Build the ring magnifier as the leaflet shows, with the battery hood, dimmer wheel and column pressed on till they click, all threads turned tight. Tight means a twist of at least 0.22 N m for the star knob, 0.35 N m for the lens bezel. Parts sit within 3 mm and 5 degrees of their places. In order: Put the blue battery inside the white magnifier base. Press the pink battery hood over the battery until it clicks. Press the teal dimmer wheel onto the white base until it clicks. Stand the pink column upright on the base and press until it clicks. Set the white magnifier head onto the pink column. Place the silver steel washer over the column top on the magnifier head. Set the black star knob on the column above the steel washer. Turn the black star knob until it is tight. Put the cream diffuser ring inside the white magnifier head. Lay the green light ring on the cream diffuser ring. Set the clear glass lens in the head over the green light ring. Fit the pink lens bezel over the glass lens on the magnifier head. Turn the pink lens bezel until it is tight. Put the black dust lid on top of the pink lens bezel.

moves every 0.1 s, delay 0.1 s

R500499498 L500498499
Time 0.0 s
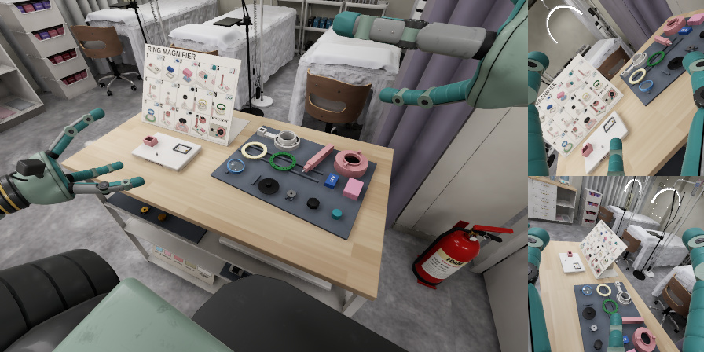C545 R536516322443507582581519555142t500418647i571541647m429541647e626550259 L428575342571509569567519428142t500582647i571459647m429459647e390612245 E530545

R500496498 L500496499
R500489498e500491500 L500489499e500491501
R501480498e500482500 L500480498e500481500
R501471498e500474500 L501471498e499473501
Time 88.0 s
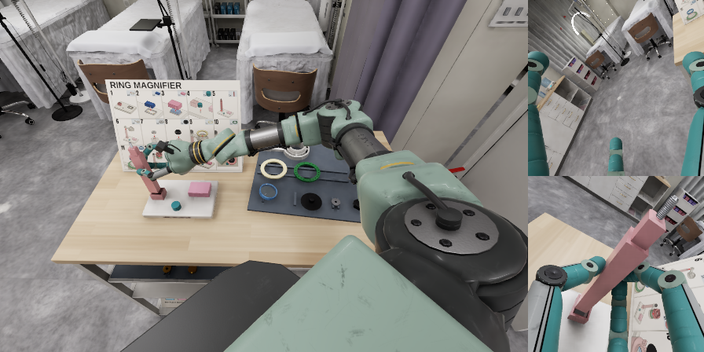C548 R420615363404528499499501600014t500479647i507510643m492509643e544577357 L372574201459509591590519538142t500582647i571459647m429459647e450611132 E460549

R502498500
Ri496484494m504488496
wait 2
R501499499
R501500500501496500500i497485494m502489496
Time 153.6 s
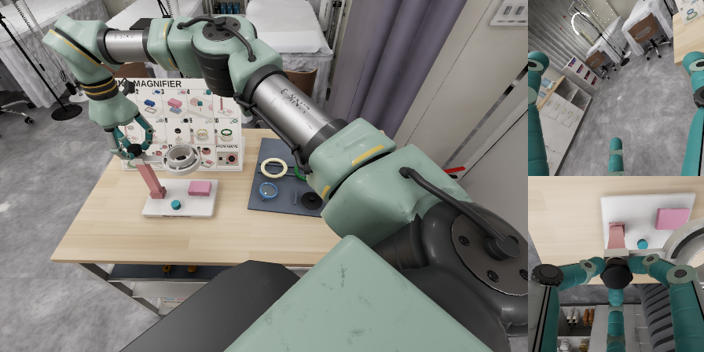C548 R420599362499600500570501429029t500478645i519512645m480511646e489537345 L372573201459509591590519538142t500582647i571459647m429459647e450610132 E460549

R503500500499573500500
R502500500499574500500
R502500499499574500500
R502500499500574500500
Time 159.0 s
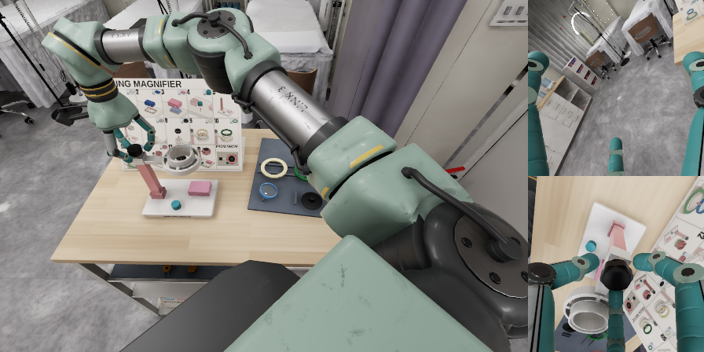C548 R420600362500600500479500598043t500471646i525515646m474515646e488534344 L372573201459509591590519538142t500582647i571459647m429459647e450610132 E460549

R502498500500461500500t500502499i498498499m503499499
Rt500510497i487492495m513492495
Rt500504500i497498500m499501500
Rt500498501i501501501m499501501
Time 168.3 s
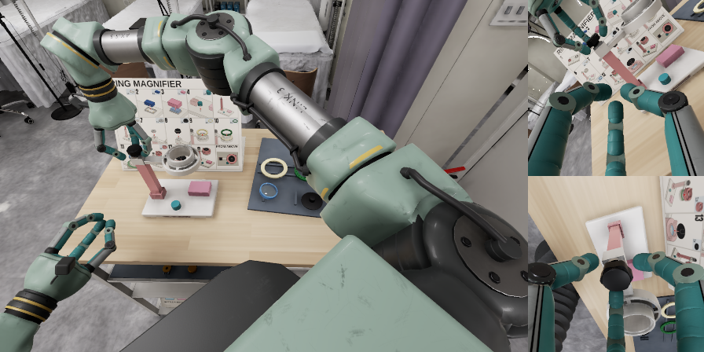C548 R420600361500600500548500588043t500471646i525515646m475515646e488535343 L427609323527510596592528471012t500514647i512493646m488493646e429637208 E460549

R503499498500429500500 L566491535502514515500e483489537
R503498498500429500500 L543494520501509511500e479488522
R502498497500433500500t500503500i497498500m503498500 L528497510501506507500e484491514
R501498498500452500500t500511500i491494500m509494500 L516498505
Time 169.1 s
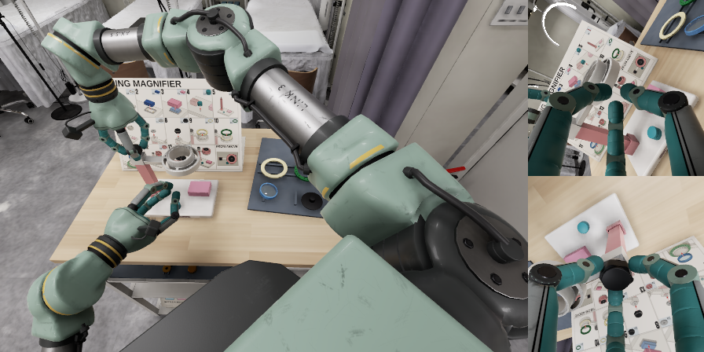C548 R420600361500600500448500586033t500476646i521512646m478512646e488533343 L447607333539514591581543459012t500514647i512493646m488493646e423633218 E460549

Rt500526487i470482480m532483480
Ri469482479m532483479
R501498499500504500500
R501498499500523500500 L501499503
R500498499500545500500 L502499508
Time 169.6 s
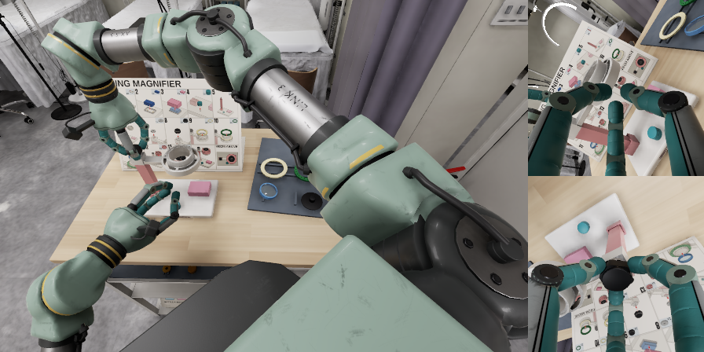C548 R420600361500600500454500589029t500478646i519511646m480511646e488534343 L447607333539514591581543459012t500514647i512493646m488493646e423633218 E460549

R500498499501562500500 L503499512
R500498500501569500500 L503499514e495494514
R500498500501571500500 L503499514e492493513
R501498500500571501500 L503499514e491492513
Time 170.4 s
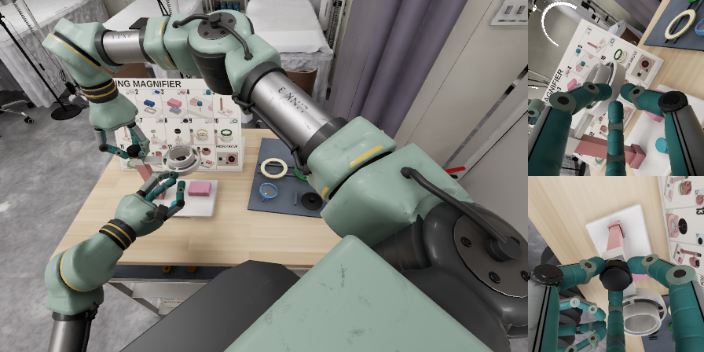C548 R420600361500600499593500536028t500478646i519511645m480511646e488535343 L448607343539514591581543459012t500514647i512493646m488493646e421631226 E460549

R502498501501572500500e498507500 L502499505
R502498501501571500500 L502499503
R502498501500571500500
R503498501500571500500 L501498500
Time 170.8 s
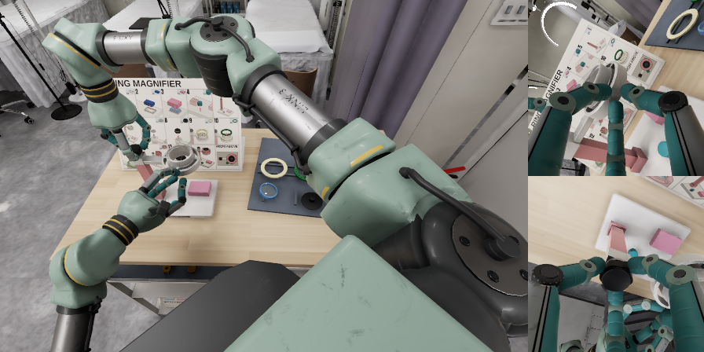C548 R420600362500600500594500465028t500479645i519512646m480511646e489537343 L449607344539514591581543459012t500514647i512493646m488493646e422630227 E460549

R503498500500572500500
R503498500501572500500
R503498500501572500500
R503498500500571500500
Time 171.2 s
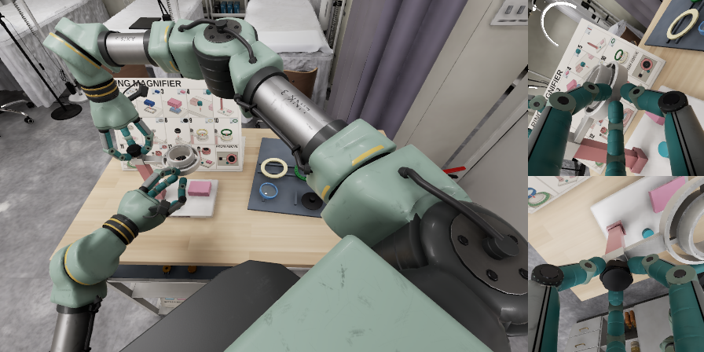C548 R420600361500600500528500404028t500479645i519511646m480511646e489538344 L449607344539514591581543459012t500514647i512493646m488493646e422630227 E460549

R503498499500571500500e498509500
R503498499500571500500
R503498499500572500500
R503498499500572500500
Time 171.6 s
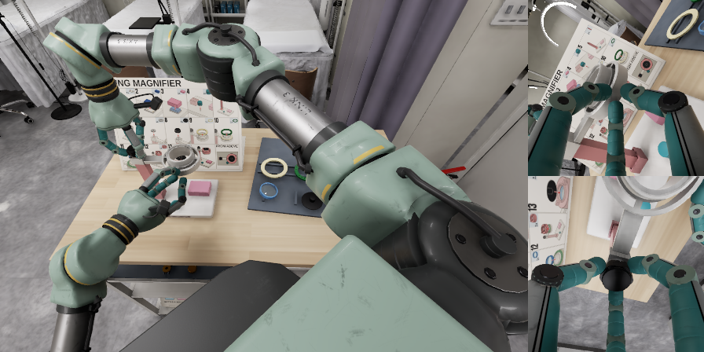C548 R421600361500600500457500410028t500479645i519512646m480512646e490540345 L449607344539514591581542459012t500514647i512493646m488493646e422630227 E460549

R503498498500572500500
R502498498500571500500
R502498498500571500500
R502498498500571500500
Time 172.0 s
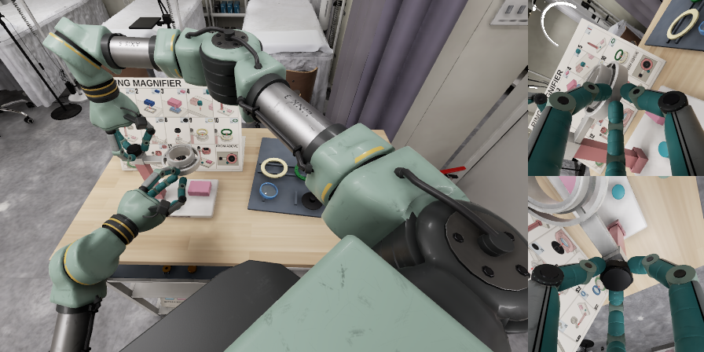C548 R421600361500600500402500481028t500479645i519511646m480512646e490542345 L449607344539514591581543459012t500514647i512493646m488493646e422630227 E460549

R501499498500571500500
R501498498500568500500
R501498498500549500500
hold
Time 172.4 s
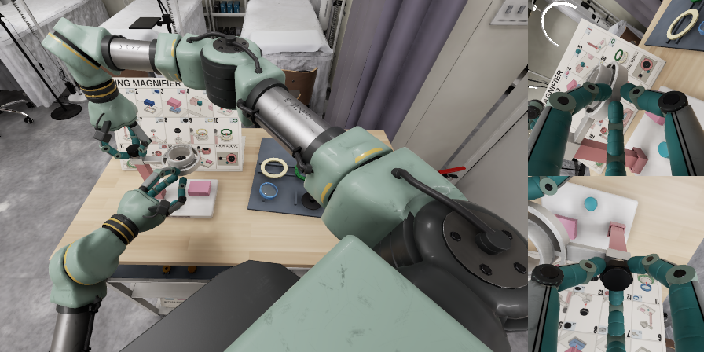C548 R420600361500600500413500549028t500479645i519511646m480512646e490544345 L449607344539514591581543459012t500514647i512493646m488493646e422630227 E460549

R501498499500509500500
hold
hold
hold
hold
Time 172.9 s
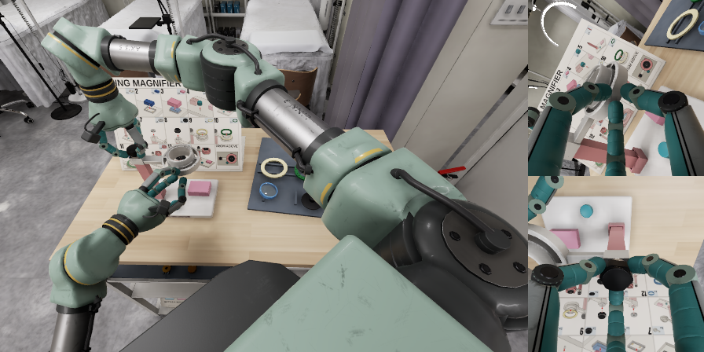C548 R420600361500600500415500552028t500479645i519511646m480512646e489544345 L449607344539514591581543459012t500514647i512493646m488493646e422630227 E460549

hold
R501498498 L501497499
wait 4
L501499500
hold
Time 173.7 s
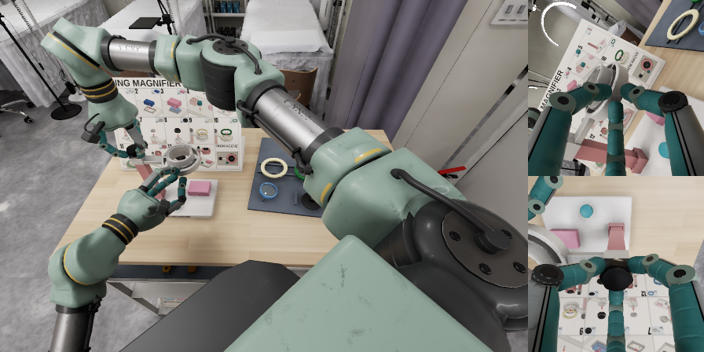C548 R420600361500600500414500552028t500479645i519511646m480512646e489544345 L449607344539514591581543459012t500514647i512493646m488493646e422630228 E460549

hold
hold
L501498499
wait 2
Rt500512495i484490492m517490492
Rt500499500i499500500m501500500
R501498498t500499500i501501500m499501500
R501498498t500498500i502501500m498501500
Rt500497500i503501500m498502500
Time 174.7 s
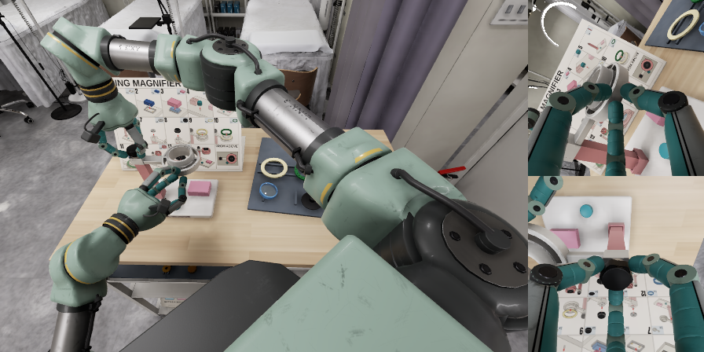C548 R420600361500600500415500552034t500476646i522513646m477513647e489544345 L449607344539514591581543459012t500514647i512493646m488493646e422630228 E460549

Rm498501500
hold
Rt500498500i501501500m499501500
Rt500498500i502501500m499501500
Rt500498500m499501500
R501499499500488500500
R502499499500466500500t500499501
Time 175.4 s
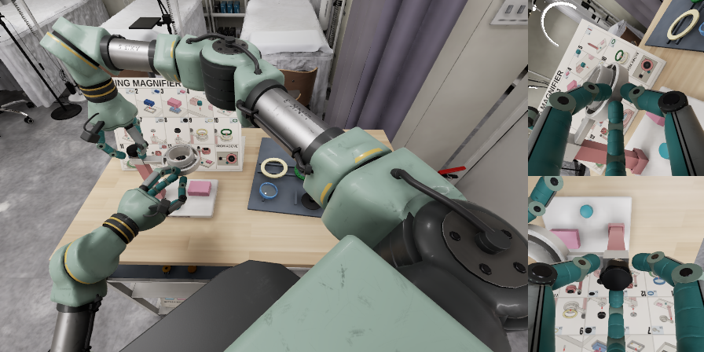C548 R420600361500600500413500550041t500472646i525514646m475515647e489544345 L449607344539514591581543459012t500514647i512493646m488493646e422630228 E460549

R502498499500445500500
R502498499500433500500
R502498499500430500500
R502499500500429500500
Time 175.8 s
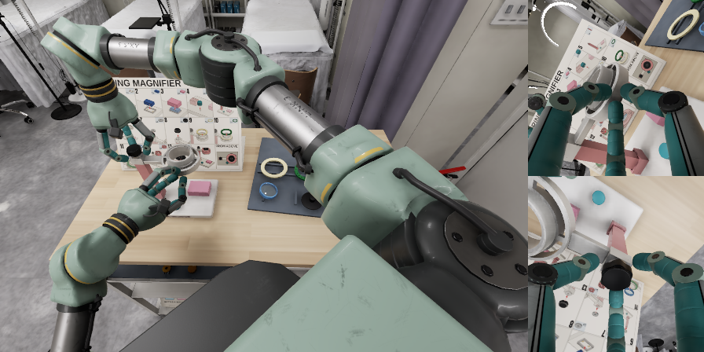C548 R420599361500600500401500483042t500471647i525514646m475515647e490541345 L449607344539514591581543459012t500514647i512493646m488493646e422630228 E460549

R502499500500429500500
R501498500500428500500
R501498500500428500500
R500499499500428500500
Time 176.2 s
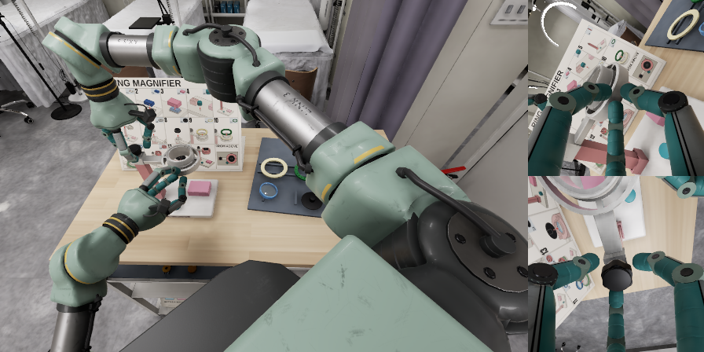C548 R421599361500600500455500411042t500471647i525514646m475515647e490539344 L449607344539514591581543459012t500514647i512493646m488493646e422630228 E460549

R500499499500429500500
R500499499500429500500
R500498499500429500500
R501498500500429500500
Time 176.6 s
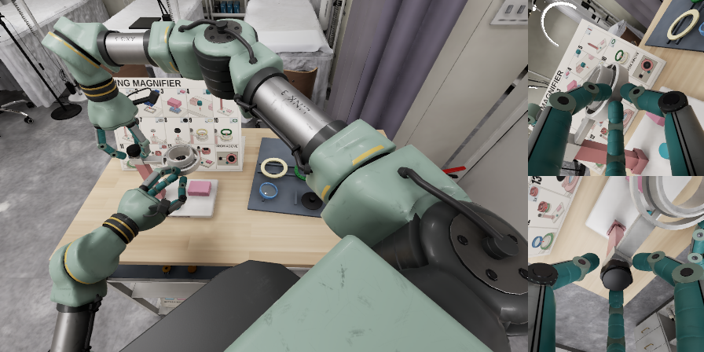C548 R420599361500600500536500407042t500471647i525514646m475515647e489537344 L449607344539514591581543459012t500514647i512493646m488493646e422630228 E460549

R500498499500428500500
R500499499500428500500
R500499498500428500500
R500499498500429500500
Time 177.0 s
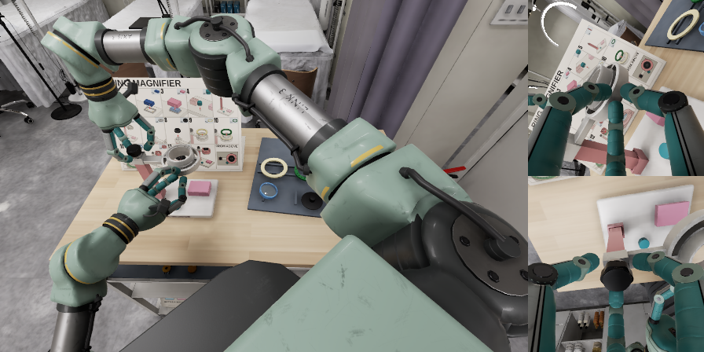C548 R420600362500600500593500464042t500471647i525514646m475515647e488536343 L449607344539514591581543459012t500514647i512493646m488493646e422630228 E460549

R500498498500429501500
R501498498500429500500
R501499497500428500500
R501499497500428500500
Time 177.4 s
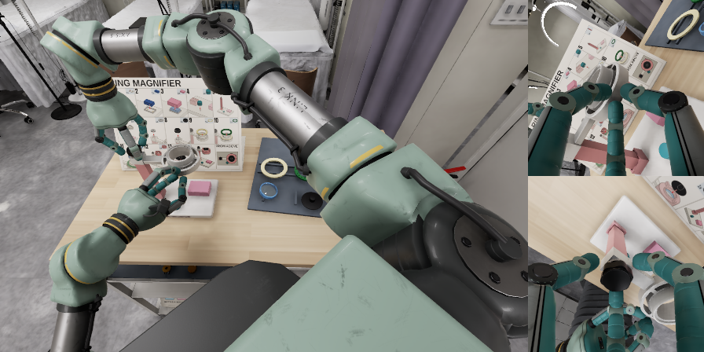C548 R420599361500600500594500535042t500471647i525514646m475515647e488535342 L449607344539514591581543459012t500514647i512493646m488493646e422630228 E460549

R501499497500428500500
R501498498500429500500
R502498498500429500500
R502499498500429500500
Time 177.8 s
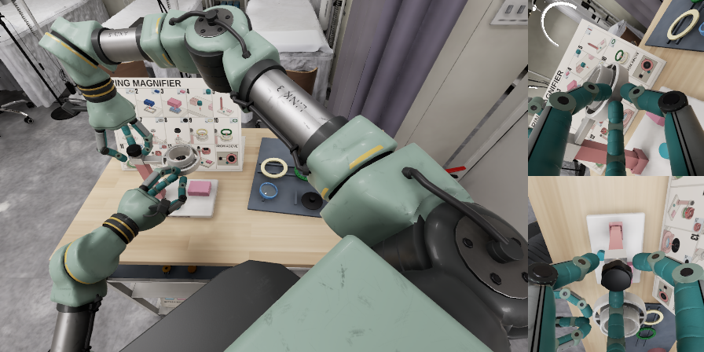C548 R420599361500600500537500593042t500471647i525514646m475515647e488533342 L449607344539514591581543459012t500514647i512493646m488493646e422630228 E460549

R502499498500428500500
R502499498500428500500
R502498498500441500500t500506500i493496500m508495500
R502499498500463500500i491495500m509495500
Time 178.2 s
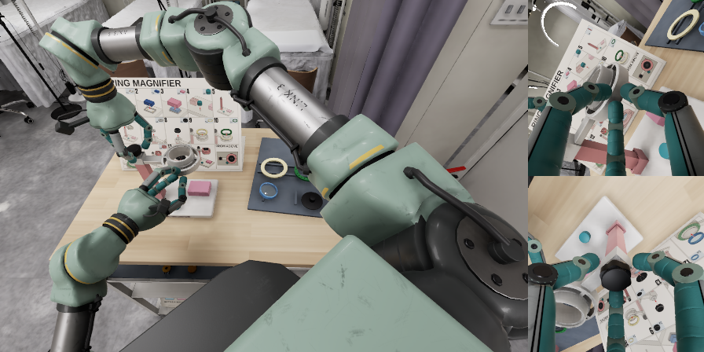C548 R420599361500600500458500591040t500472647i524514647m476514647e488533342 L449607344539514591581543459012t500514647i512493646m488493646e422630228 E460549

Rt500506500i496498500m505497500
R501499498t500506500m500501499
Rt500506497i492495496m510495495
Rt500515493i479487489m523488488
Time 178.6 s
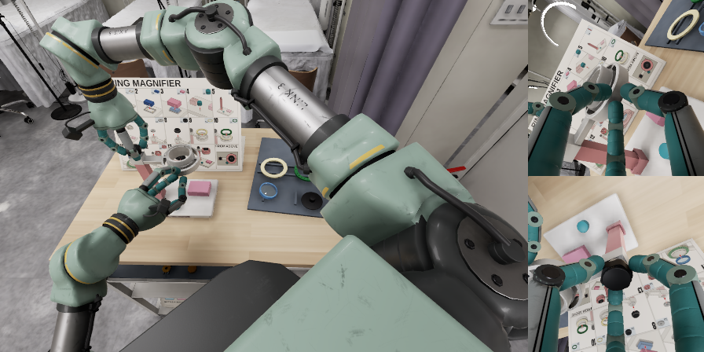C548 R420599361500600500446500584032t500478647i520512647m478512647e488532342 L449607344539514591581543459012t500514647i512493646m488493646e422630228 E460549

Rt500523486i469481479m534481478
Rt500525486i468481477m535481476
R501498498500512500500
R501498498500534500500m534482477e496508500
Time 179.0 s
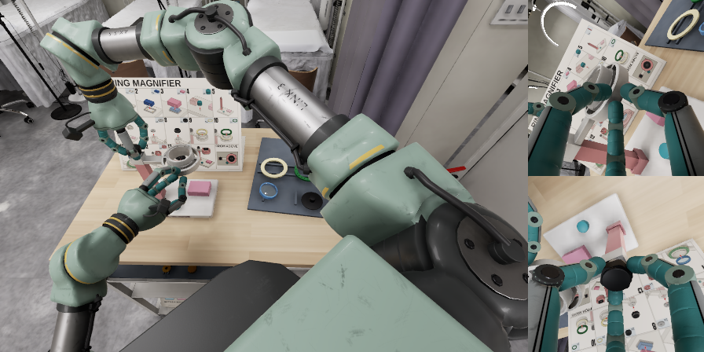C548 R420600361500600500452500588028t500479646i519511646m480511646e488532342 L449607344539514591581543459012t500514647i512493646m488493646e422630228 E460549

R500498499500555500500t500519490i474486484m528485483
R500498499500567500500t500517492i476487487m526486486
R500498499500570500500
R500498499500571500500t500520490i473486484m528484483
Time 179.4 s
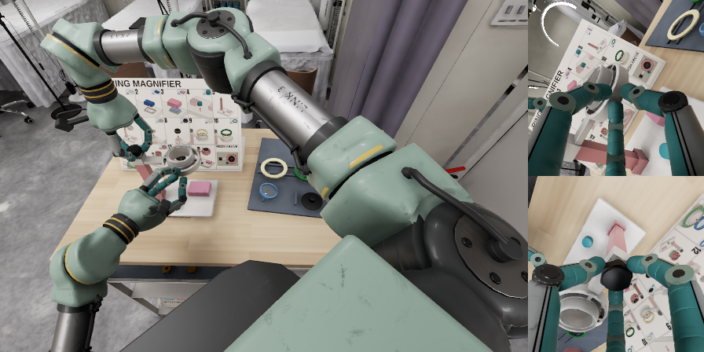C548 R420600361500600500514500599029t500478646i519511646m480512647e488535343 L449607344539514591581543459012t500514647i512493646m488493646e422630228 E460549

R500498500500571500500t500523488i470484480m531482479
R501498500500572500500t500525486i468482477m534481476
R501498500501571500500
R501498500501571500500
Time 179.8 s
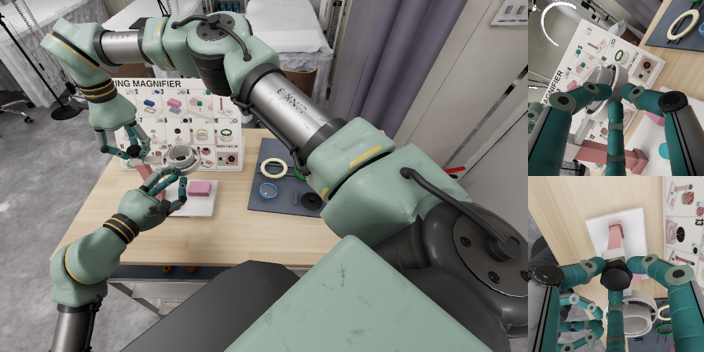C548 R420600361501600500583500556028t500479646i519511646m480511647e488536343 L449607344539514591581543459012t500514647i512493646m488493646e422630228 E460549

R501498500501571500500i468483478
R502498500500572501500
R502498500500572501500
R502498500500571500500
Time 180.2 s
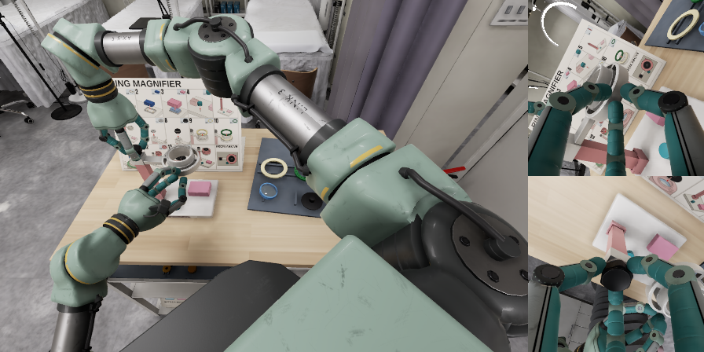C548 R420600362500600500597500477028t500479646i519511646m480511647e488537343 L449607344539514591581543459012t500514647i512493646m488493646e422630228 E460549

R502498499500571500500
R502498499501571500500
R503498499501572500500
R503498499500572500500
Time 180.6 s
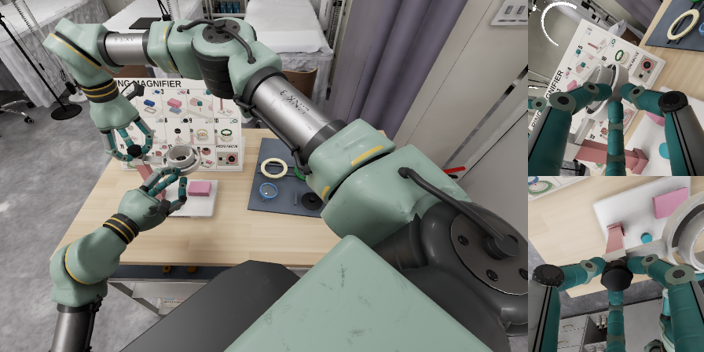C548 R420600362500600500549500413028t500479646i519511646m480512647e489538344 L449607344539514591581543459012t500514647i512493646m488493646e422630228 E460549

R503498498500572500500t500522489i470484481m532483480
R502498498500571500500t500523488i469483479m533483479e498510500
R502498498501571500500t500524487i468482477m535482476
R502499498500571500500t500522489i470484480m532483479
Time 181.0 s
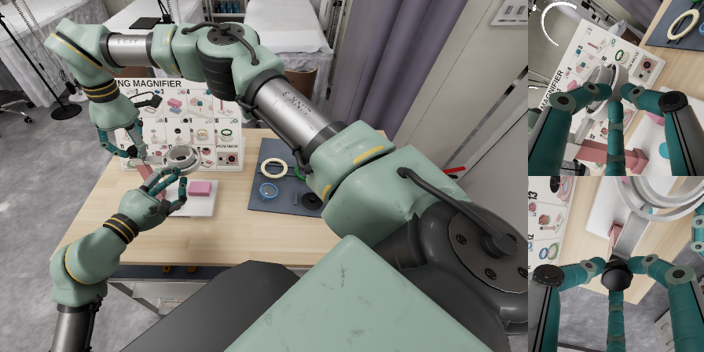C548 R421600361500600500469500405028t500479646i519511646m480512647e490540345 L449607344539514591581543459012t500514647i512493646m488493646e422630228 E460549

R502499497500571500500t500517492i476488486m526486485
R502498497500571500500i475488486
R501499497500572499500
R501499497500572499500t500517492
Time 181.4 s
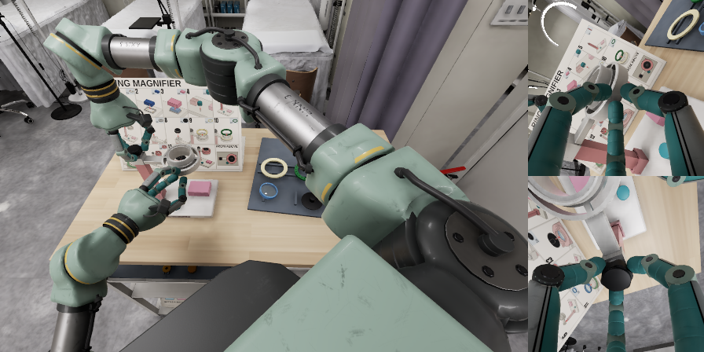C548 R421600361500600500405500468029t500479646i519511646m480512647e490542345 L449607344539514591581543459012t500514647i512493646m488493646e422630228 E460549

R501499497500572500500
R501499497500571500500
R501499498500559500500
R501499498500537500500t500519490i472486483m529484482
